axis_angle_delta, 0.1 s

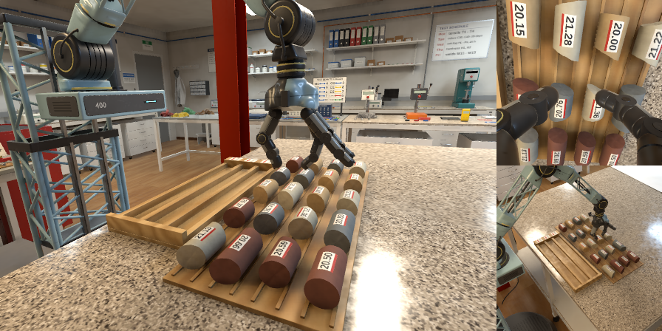R 767 -50 145, 3 0 -100, 100 8 3, 42, tips 0 -36 175, 30 120 161, 0 29 177, -30 120 161. Base. Camera 931 -636 301, -41 87 -27, 91 42 -3

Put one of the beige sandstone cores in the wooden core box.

position: 2.9 3.9 -2.1; rotation: 0.08 -0.18 -0.98 3.8; gripper: 4.7; thumb: 0.0 0.0 0.0; index: 0.0 0.3 -0.3; middle: 0.0 0.5 0.1; ring: 0.0 0.3 -0.3
